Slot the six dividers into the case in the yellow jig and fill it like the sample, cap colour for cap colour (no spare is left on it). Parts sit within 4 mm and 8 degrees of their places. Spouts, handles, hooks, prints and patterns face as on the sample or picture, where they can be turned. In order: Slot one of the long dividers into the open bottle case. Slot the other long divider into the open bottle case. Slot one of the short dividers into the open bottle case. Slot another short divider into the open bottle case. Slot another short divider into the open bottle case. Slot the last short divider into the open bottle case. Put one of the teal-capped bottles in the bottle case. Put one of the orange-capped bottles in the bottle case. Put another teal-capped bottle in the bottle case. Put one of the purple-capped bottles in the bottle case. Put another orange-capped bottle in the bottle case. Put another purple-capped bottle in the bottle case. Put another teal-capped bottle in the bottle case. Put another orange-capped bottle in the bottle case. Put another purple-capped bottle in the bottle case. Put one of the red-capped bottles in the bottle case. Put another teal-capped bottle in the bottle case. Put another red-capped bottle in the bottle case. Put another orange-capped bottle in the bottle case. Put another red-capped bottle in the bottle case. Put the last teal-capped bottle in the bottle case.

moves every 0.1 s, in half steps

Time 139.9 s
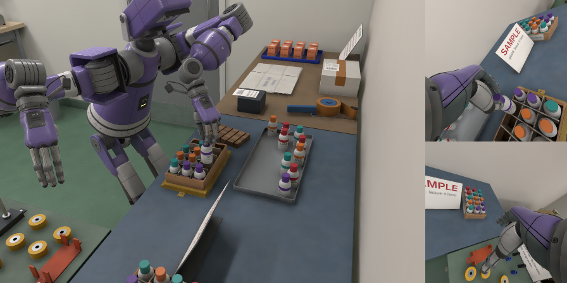C533 R406620410500600500541500409096t515488623i521606624m504606625r487607622e342605471 L491647482500600500443500582016t515470624i524440625m506438625r490458556e519571560

L493518499
hold
hold
hold
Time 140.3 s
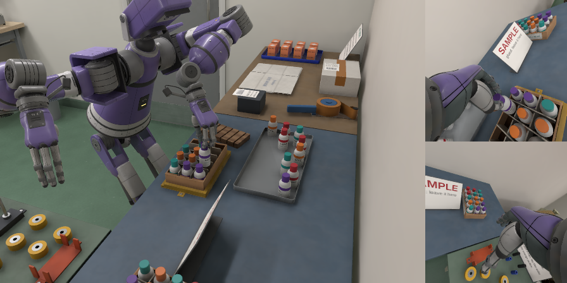C533 R407619411500600500541500409096t515488623i521606624m504606625r487607622e342605471 L490649482500600500443500582016t515470624i524440625m506438625r490458556e519572558

L499498501496500499500
L497496503491500497500
hold
L500504500
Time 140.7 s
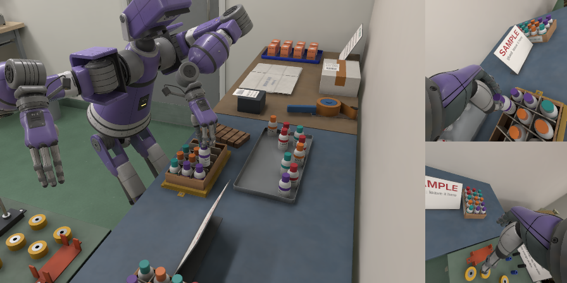C533 R407619411500600500541500409096t515488623i521606624m504606625r487607622e342605471 L490649482501600496443504582016t515470624i524440625m506438625r490458556e520572559

L500514500
L499526499
L499538499
L500544497e501522484
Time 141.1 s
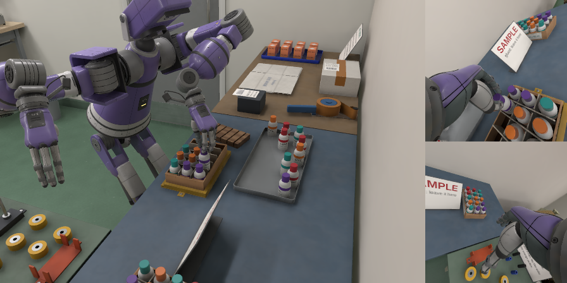C533 R407619411500600500541500409096t515488623i521606624m504606625r487607622e342605472 L490655481501600496444503582016t515470624i524440625m506438625r490458556e520576557

L501546499e501524484
L499542499e500522486
L499534499
L500522500
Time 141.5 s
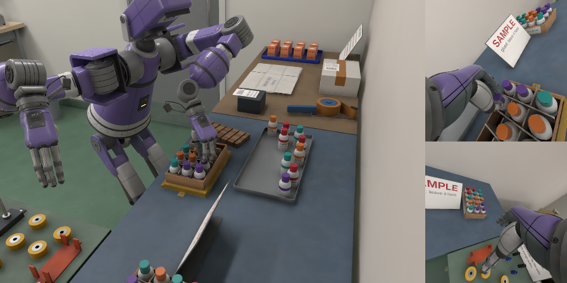C533 R406620411500600500541500409096t515488623i521606624m504606625r487607622e342606471 L490663481501600496444503582016t515470624i524440625m506438625r490458556e520580554

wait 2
L500500500
hold
Lt501490497i499504498m500507497r500499500
L500502500t500497499i500501499m500502499r500499500
L500504500t500501500i500499500m500499500r500501500
Lt500501500i500499500m500498500r500501500
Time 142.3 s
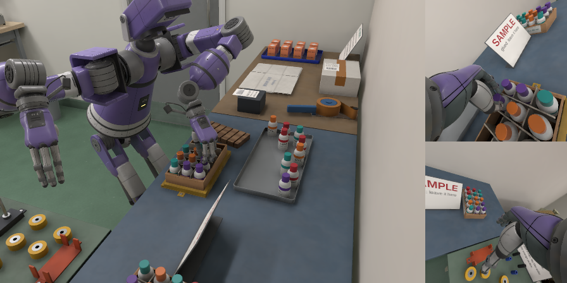C533 R407619411500600500541500409096t515488623i521606624m504606625r487607622e342606471 L490664481501600496443504582019t515471624i524439625m506437625r490458556e520581554

L500500500t500502500i500498500m500498500
L500488500t500502500i500497500m500498500
L503472503t500505500i500492500m500494500r500500502
L524458515t500507500i500490500m500492500r500501505
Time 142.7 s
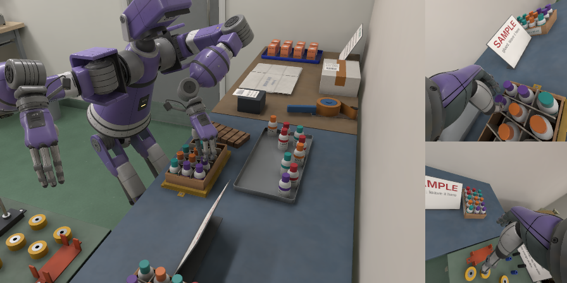C533 R406620411500600500541500409096t515488623i521606624m504606625r487607622e342606471 L490660482501600496443504582027t515475624i524433625m506432625r490458557e520580555

L548454531500504500500r500501505e523466562
L568466544500514500500t500503500r500501506e538476587
L580482550500524500500r500501505e542488603
L585492553501532501500r500501504e539500608
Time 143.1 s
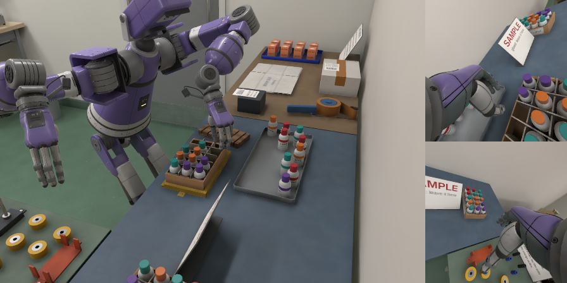C533 R407619411500600500541500409096t515488623i521606624m504606625r487607622e342605471 L503654489501600496451504587037t515479624i524427625m506427625r490459563e527575571

L583496553503536500500e529500604
L581498551501538499500r500500501e525514600
L581498551501536499500r500500501e521526593
L584500551503538500500e519538592
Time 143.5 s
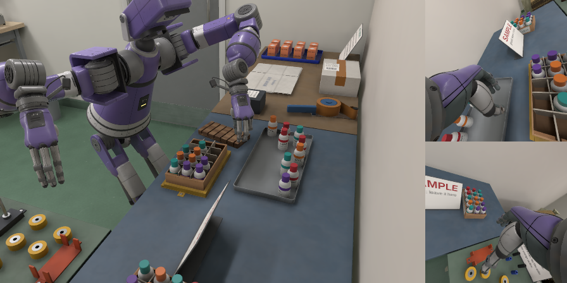C533 R406620411500600500541500409096t515488623i521606624m504606625r487607622e342605472 L522654502500600497479502598037t515479624i524427625m506427626r490460566e533578593

L583498550503538500500e514542578
L581500551501538499500e509544568
L578500551501538499500e506544556
L580500550501538499500
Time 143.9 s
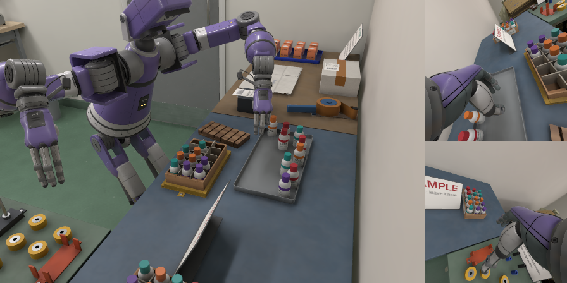C533 R407619411500600500541500409096t515488623i521606624m504606625r487607622e342605472 L540654513499600498506502600037t515479624i524427625m506427626r490460566e535587608

L580498550501538499500
L583500553503538497500
L580500553503536497500
L580508550501526499500e504524496
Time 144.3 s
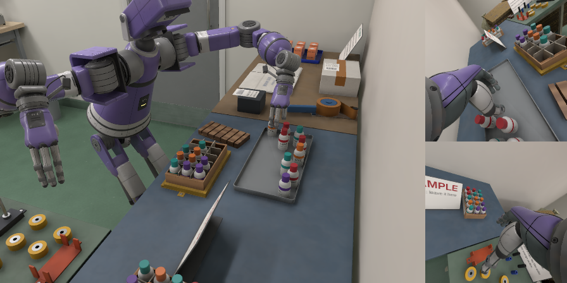C533 R407619411500600500541500409096t515488623i521606624m504606625r487607622e342605472 L557653524500600499531501595037t515479624i524427625m506427626r490460566e536597612

L571516544500514500500e503516494
L548524531501506499500
L521526512
L504518501
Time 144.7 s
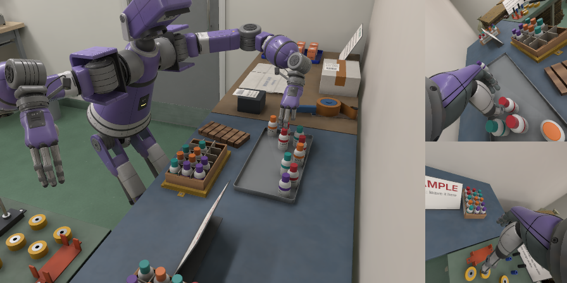C533 R407619411500600500541500409096t515488623i521606624m504606625r487607622e342605472 L565658529500600500535500594037t515479624i524427625m506427626r490460566e537600611

hold
hold
L500500500
L500502500t500498500i500502500m500503500
L500512500t500495500i500504500m500505500
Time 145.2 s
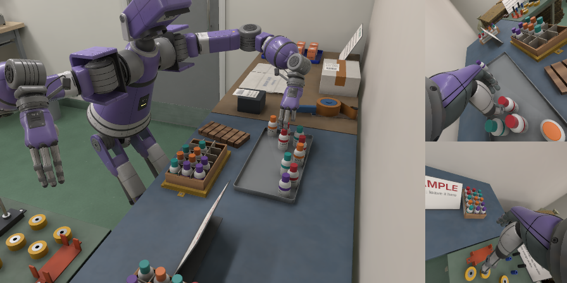C533 R407619411500600500541500409096t515488623i521606624m504606625r487607622e342605472 L565659529500600500535500594035t515478624i524428625m506429626r490460566e537600611

L500522500m500505500
L500528500t500496500i500504500m500506500
L499528499t500496500i500504500m500506500
L499522499i500504500m500506500
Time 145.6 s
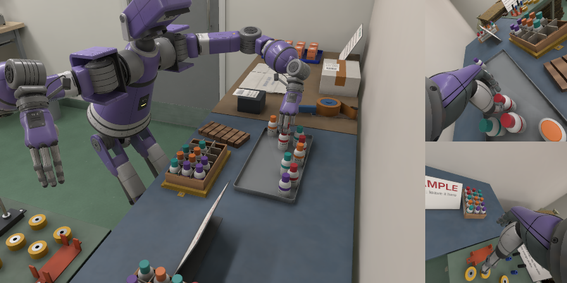C533 R407619411500600500541500409096t515488623i521606624m504606625r487607622e342605472 L565665529500600500535500594023t515473624i524433625m506436626r490460566e537603611

L500516500t500496500i500504500m500506499
Lt500499500i500504500m500506499
L500504500t500501500i500504500m500500499
Li500504500
